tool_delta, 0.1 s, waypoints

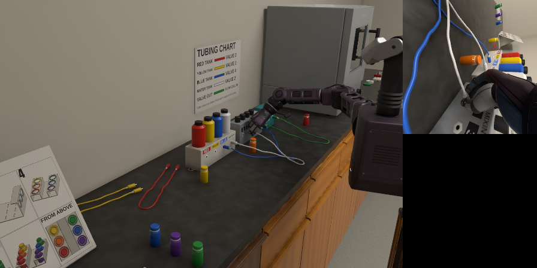R 237 598 1633, -41 81 41, -56 13 -82, 7, tips 14 29 105, 20 49 105, 5 48 105, -9 35 47, -18 35 43. Base. Camera 653, 0 35 94, 100 -1 0

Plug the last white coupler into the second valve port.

R496499505501500500493t499515495i499493498m500493497r501499501l501499501 B500500500
